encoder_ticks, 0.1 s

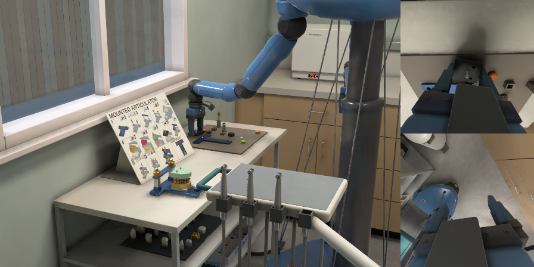R joints 45 -1 114 0 -114 -45, 319 -456 883, 0 0 -100, 0 -100 0, 94. L joints 10 33 56 0 -89 8, 619 310 827, 0 0 -100, 31 -95 0, 60. Torso joints 711. Base. Camera -1419 1698 1563, 79 -55 -29, -57 -82 -1
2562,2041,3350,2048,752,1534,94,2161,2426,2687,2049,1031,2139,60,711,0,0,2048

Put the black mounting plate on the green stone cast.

2562,2041,3351,2048,752,1534,94,2167,2399,2786,2045,963,2150,53,711,0,0,2048
